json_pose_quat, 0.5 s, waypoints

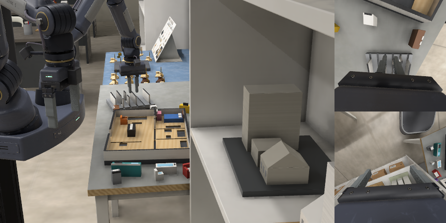R 386 -430 338, 0 0 -100, 0 100 0, 110. L 231 535 105, 0 0 -100, -88 -47 0, 19. Base. Camera 888 -1392 709, -24 91 -33, 97 25 -2
{"right": {"position": [0.386, -0.430, 0.338], "rotation": [0.001, 0.000, -1.000, 0.000], "gripper": 0.110}, "left": {"position": [0.231, 0.535, 0.105], "rotation": [0.002, -0.857, 0.515, 0.000], "gripper": 0.019}, "base": [0.000, 0.000, 0.000]}

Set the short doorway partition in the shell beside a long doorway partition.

{"right": {"position": [0.386, -0.429, 0.338], "rotation": [0.000, 0.000, -1.000, 0.000]}, "left": {"position": [0.186, 0.589, 0.085], "rotation": [-0.001, -0.874, 0.485, -0.001]}}
